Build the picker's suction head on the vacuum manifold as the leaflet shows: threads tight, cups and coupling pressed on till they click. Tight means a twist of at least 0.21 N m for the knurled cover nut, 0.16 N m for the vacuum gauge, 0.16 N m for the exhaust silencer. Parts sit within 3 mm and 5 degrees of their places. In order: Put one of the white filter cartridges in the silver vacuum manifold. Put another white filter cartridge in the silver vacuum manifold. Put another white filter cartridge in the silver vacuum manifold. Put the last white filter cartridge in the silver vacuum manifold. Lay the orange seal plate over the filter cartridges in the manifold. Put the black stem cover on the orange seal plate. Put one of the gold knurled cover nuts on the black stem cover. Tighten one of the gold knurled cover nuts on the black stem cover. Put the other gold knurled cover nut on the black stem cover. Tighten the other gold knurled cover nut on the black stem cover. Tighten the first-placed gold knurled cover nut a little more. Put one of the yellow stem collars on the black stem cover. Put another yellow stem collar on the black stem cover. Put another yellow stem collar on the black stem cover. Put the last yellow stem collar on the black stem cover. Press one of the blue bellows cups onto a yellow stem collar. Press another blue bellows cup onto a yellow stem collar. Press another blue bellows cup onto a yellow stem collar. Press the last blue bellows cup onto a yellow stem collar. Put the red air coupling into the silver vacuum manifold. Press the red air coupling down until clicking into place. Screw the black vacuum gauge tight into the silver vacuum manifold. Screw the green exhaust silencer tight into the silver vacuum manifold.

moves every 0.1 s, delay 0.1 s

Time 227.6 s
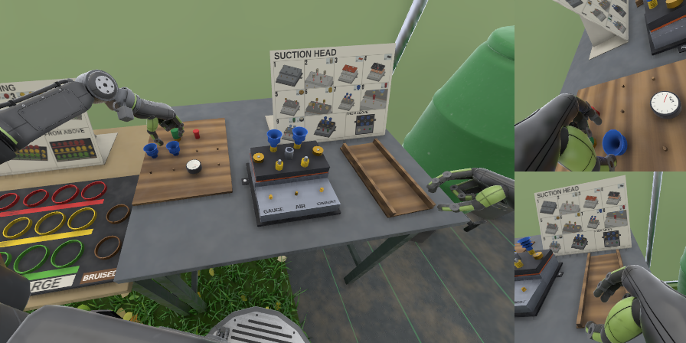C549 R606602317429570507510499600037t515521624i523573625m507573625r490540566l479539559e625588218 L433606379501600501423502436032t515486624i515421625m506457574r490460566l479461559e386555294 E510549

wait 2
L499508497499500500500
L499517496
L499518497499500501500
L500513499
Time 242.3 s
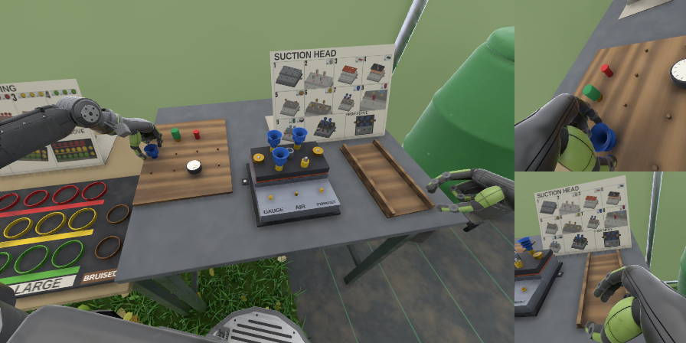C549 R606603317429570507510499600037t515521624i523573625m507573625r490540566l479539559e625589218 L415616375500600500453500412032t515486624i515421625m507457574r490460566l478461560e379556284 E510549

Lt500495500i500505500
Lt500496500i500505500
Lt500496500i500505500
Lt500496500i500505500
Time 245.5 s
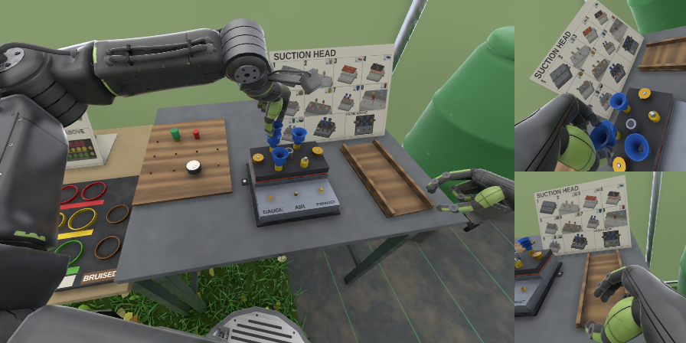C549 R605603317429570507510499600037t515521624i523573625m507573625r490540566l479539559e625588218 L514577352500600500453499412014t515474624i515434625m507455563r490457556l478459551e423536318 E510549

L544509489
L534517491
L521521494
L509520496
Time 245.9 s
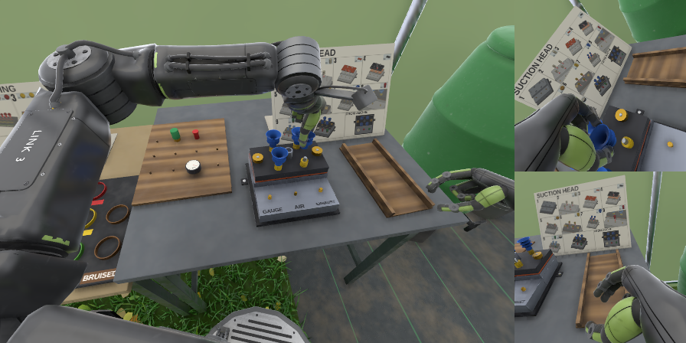C549 R605603317429570507510499600037t515521624i523573625m507573625r490540566l479539559e624588218 L531582348499600500453499412014t515474624i515434625m507455563r490457556l478459551e441536322 E510549

L501516498
L499508499
hold
hold
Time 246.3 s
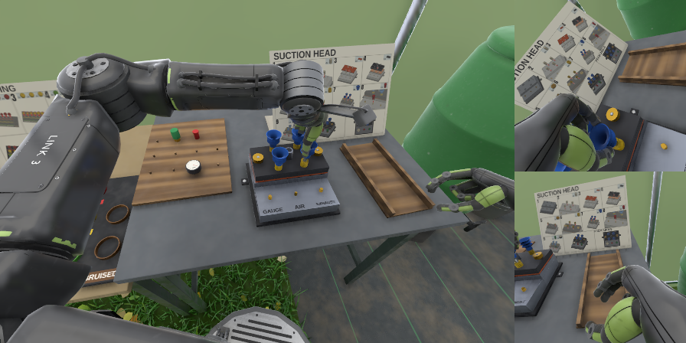C549 R605603317429570507510499600037t515521624i523573625m507573625r490540566l479539559e624588218 L533588348500600500453500412015t515475624i515434625m507455563r490457556l478459551e443540323 E510549

hold
hold
hold
L497499499
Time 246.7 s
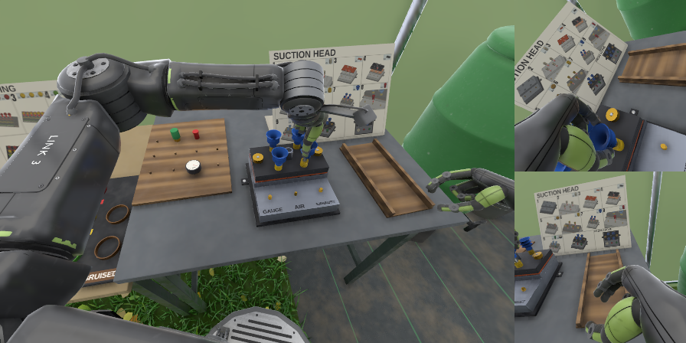C549 R605603317429570507510499600037t515521624i523573625m507573625r490540566l479539559e624588218 L533588348500600500453500412017t515476624i515433625m507455563r490457556l478459551e443540323 E510549

hold
hold
hold
L499499500
L499500501
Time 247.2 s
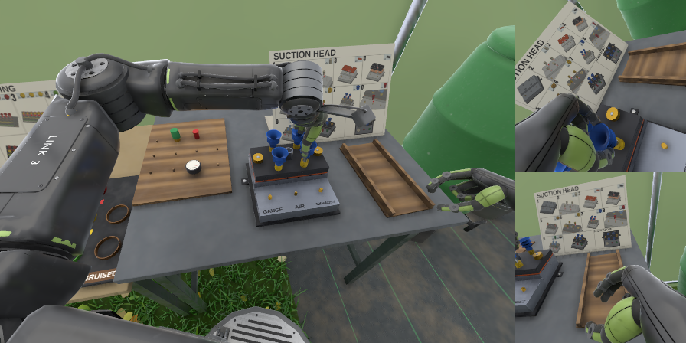C549 R605603317429570507510499600037t515521624i523573625m507573625r490540566l479539559e624588218 L533588348500600500453500412017t515476624i515433625m507455563r490457556l478459551e443540323 E510549

L500501500
L499503499
L499504499
L499503499
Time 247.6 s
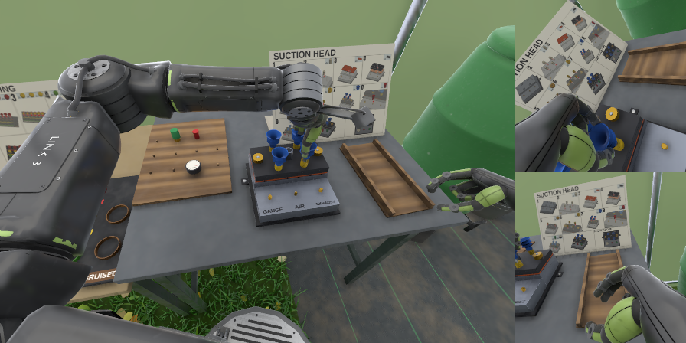C549 R605603317429570507510499600037t515521624i523573625m507573625r490540566l479539559e624588218 L533590348500600500453500412017t515476624i515433625m507455563r490457556l478459551e443541323 E510549

L499503499
L499504499
L499504499
L498503499
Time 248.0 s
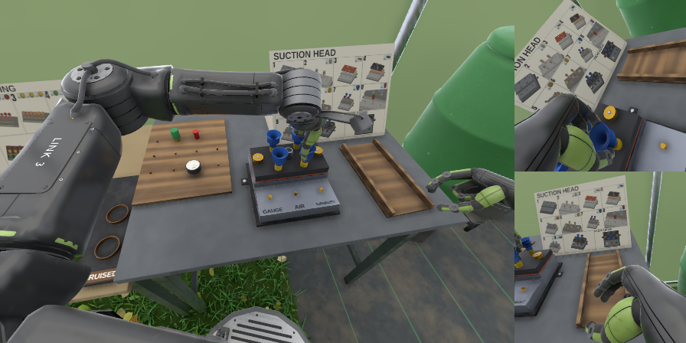C549 R605603317429570507510499600037t515521624i523573625m507573625r490540566l479539559e624588218 L533592348500600500453500412017t515476624i515433625m507455563r490457556l478459551e443542323 E510549

L498502499
hold
hold
Lt503478494i503521493m500500501r500500501l500500501
Lt504466487i505533486
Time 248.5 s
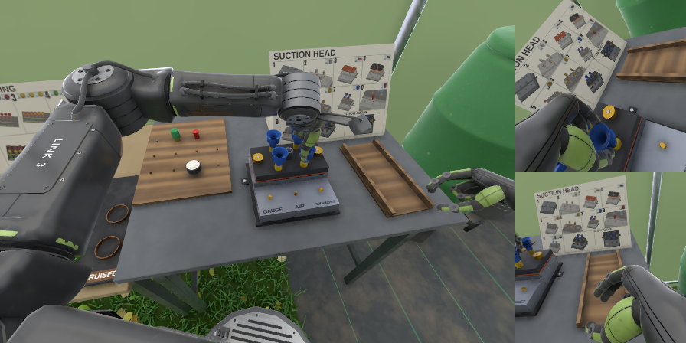C549 R605603317429570507510499600037t515521624i523573625m507573625r490540566l479539559e624588218 L533592348500600500453500412017t515476624i515433625m507455563r490457556l478459551e443543323 E510549

L499502500t505461484i507537483
L499503499r500500499e502498500
L499505499i505537482l500500499
L498507500m500500499
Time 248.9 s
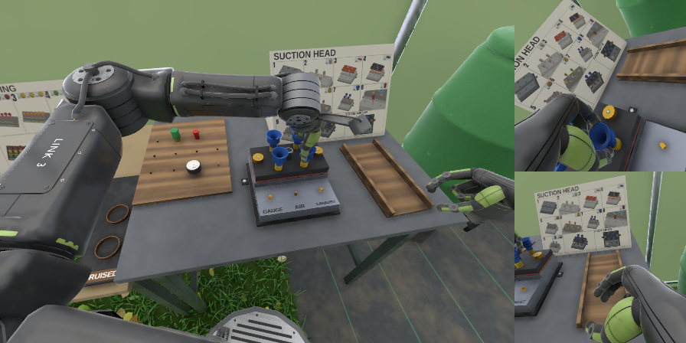C549 R605603317429570507510499600037t515521624i523573625m507573625r490540566l479539559e625588218 L533593348500600500453500412015t515474624i515433625m507455563r490457557l478459552e443543323 E510549

L498508500
L498510500
L498512500
L498513500
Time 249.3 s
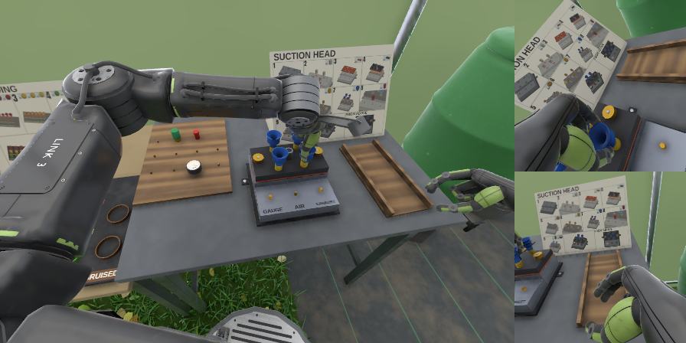C549 R605603317429570508510499600037t515521624i523573625m507573625r490540566l479539559e625588218 L534593349501600501453501412015t515474624i515433625m507455563r490457556l478459551e443543324 E510549

L498515500
L498516500
L498518500
L498520500
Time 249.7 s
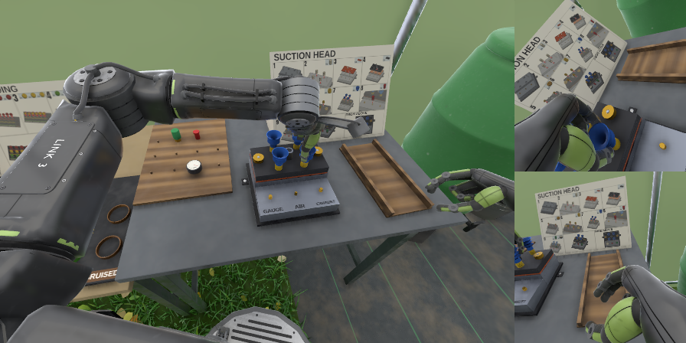C549 R606603318429570508510499600037t515521624i523573625m507573625r490540566l479539559e625589219 L534594349501600501453502412015t515475624i515434625m507455563r490457556l478459551e444543324 E510549

L500500502500500500500
L499500501499500501500
hold
hold
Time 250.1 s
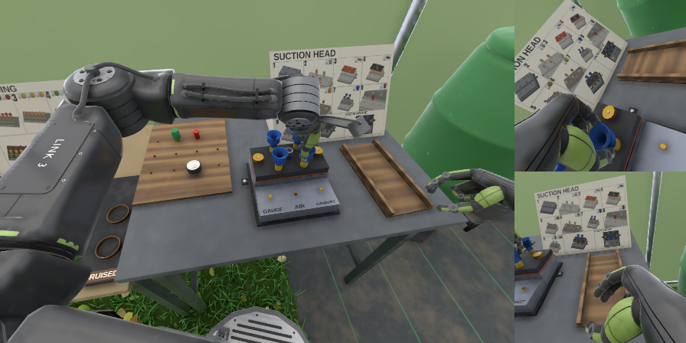C549 R605603317429570507510499600037t515521624i523573625m507573625r490540566l479539559e624588218 L533593348501600501453501412016t515476624i515435624m507455563r490457556l478459551e443543323 E510549

hold
hold
L498501499499500501500
L498500499t503469489i505527489
Lt500489498i501510498
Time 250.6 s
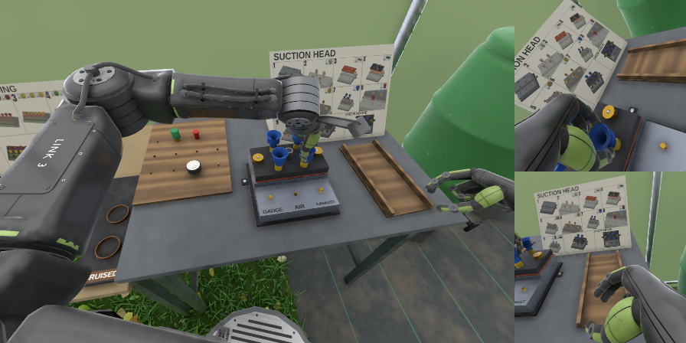C549 R605603317429570507510499600037t515521624i523573625m507573625r490540566l479539559e624588218 L533593348500600501453501412016t516476624i515435624m507455563r490457556l478459551e443543323 E510549

Lt500501500i500499500
Lt500503500i500497500
Lt500505500i500496500
L499499499499500500500t500510499i500488500m500501505r500500503l501501504
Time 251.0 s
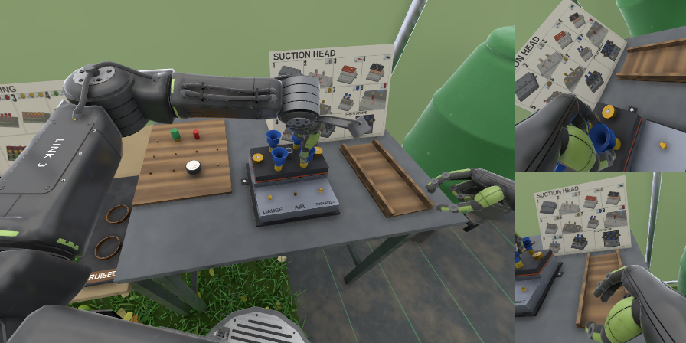C549 R605603317429570507510499600037t515521624i523573625m507573625r490540566l479539559e624588218 L533594348500600501453500412020t515479624i515432625m507455563r490457556l478459551e443543323 E510549

L499499499t500507500m500501506r500501504l500501503
Lt500503500i500494500m500500506r500502507l501502506
L499497499m499500506l500500503
L499487499t500499500m499501505r499499503l500500503
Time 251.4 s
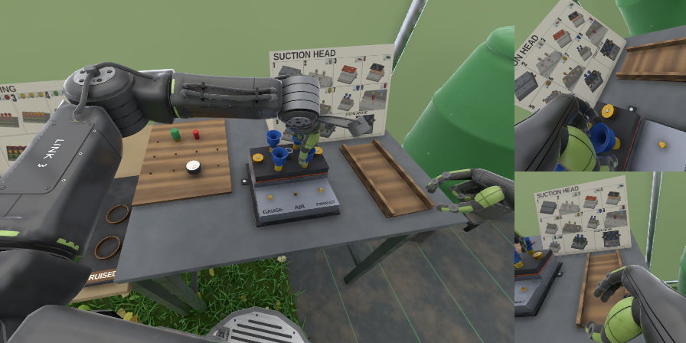C549 R605603317429570507510499600037t515521624i523573625m507573625r490540566l479539559e624588218 L533594348500600500453500412033t515486624i515421625m507456569r490459562l478460556e443543323 E510549

L497477501t500494500i500505500m500501504r500500503l501501503
L485474508501500501500t500498500i500502500m500500502l501501503
L472477515501501502500t500489499i501510499m500500499r500501501l501500501
L461486521501501502500t500496500i500504500m500500501r500500501l500500501e469492495
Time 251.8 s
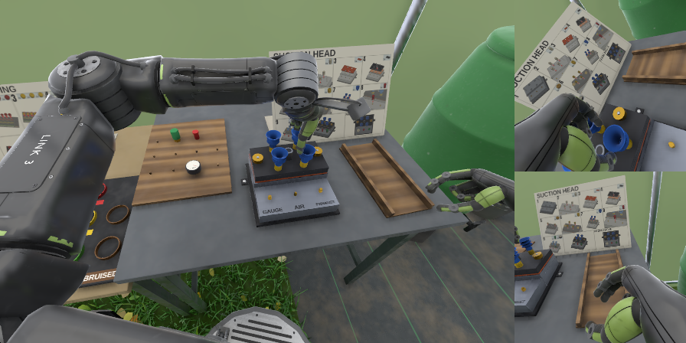C549 R605603317429570507510499600037t515521624i523573625m507573625r490540566l479539559e624588218 L529585350499600501453500412027t515482624i515425625m506457574r490459566l479461559e441540323 E510549

L456497524502501503500t500497500i500503500m500500501
L455505525502502503500t500498501i500502501
L455509525502502504500t500499500i500502500
L455510525503502505500t501485497i502515497m500500498r500500498l500500498
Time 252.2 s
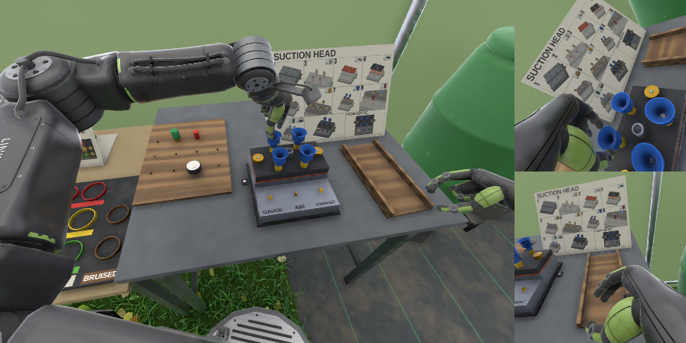C549 R605603317429570507510499600037t515521624i523573625m507573625r490540566l479539559e624588218 L510585361495600503451500413019t515477624i515430625m506457574r490459566l479461560e427539320 E510549

L456512525504503505500t500499500i500501500m500499500r500501500l500500499
L456513524503503505500t501488497i501510497m500500499r500500498l500500499e476505491
L456514524503502505500t499505501i499494501m500500501r500500501l500500501
L456514524503502504500i499495501
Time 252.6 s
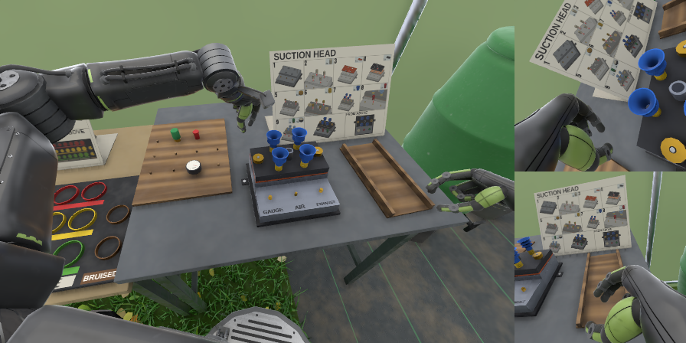C549 R605603317429570507510499600037t515521624i523573625m507573625r490540566l479539559e625588217 L491590373487599508447500415005t516468623i516439623m506456573r490460565l478461559e415543316 E510549

L456515524503502504500
L456515524503502505500
L456516524503502505500e487506493
L457516524503502504500e488506493
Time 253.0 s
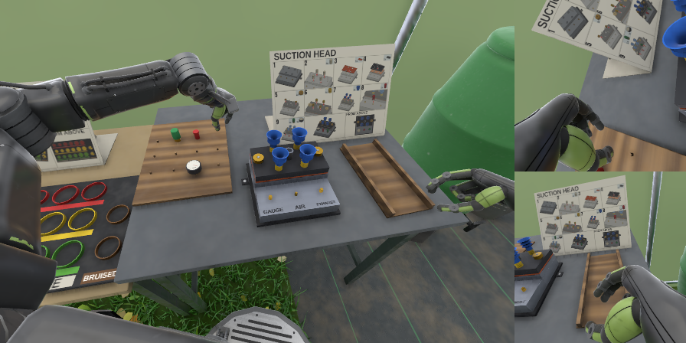C549 R606603317429570507510499600037t515521624i523573625m507573625r490540566l479539559e625588217 L472597384480597513444499417015t515474624i515432625m506457574r490460566l478461560e407547313 E510549

L457516524503502504500e489508493
L460517522503502503500e492509495
L464515520502501502500
L470512515
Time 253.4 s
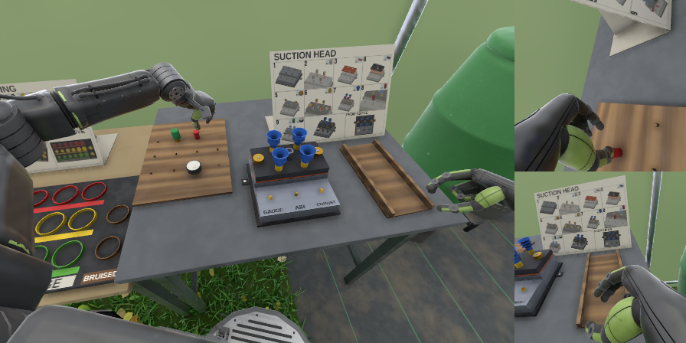C549 R606603317429570507510499600037t515521624i523573625m507573625r490540566l479539559e625588217 L454605395476595517442500419015t515474624i515432625m506457574r490460566l478461560e402550310 E510549

L479507511501500501500
L489503505
hold
hold
